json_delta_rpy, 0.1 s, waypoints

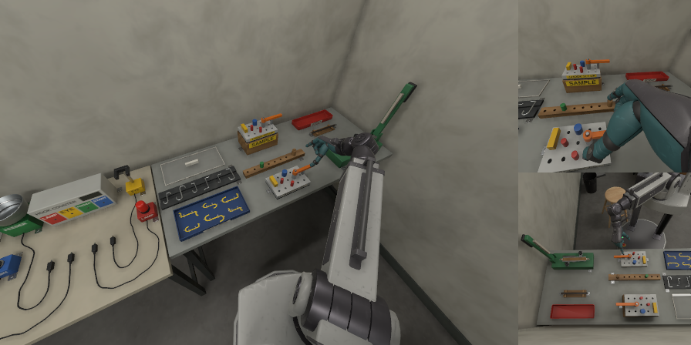R 604 -81 191, 1 60 -80, 100 -1 1, 65, tips 15 -10 122, 15 103 119, 6 36 87, -9 32 78, -18 32 70. Base. Camera 30 167 785, 63 -3 -78, -5 -100 0

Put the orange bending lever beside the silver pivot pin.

{"arm": {"position": {"x": -1.2, "y": 0.4, "z": 4.8}, "rotation": {"roll": 1.1, "pitch": -0.1, "yaw": -2.1}, "thumb": {"thumb_x": 0.1, "thumb_y": 0.8, "thumb_z": -0.1}, "index": {"index_x": 0.1, "index_y": 0.0, "index_z": -0.4}, "middle": {"middle_x": -0.2, "middle_y": -0.5, "middle_z": 0.1}, "ring": {"ring_x": 0.0, "ring_y": -1.0, "ring_z": -1.5}, "little": {"little_x": 0.3, "little_y": 0.2, "little_z": 0.6}}, "base": {"forward": 0.4, "left": 0.4, "turn_left": 0.0}}
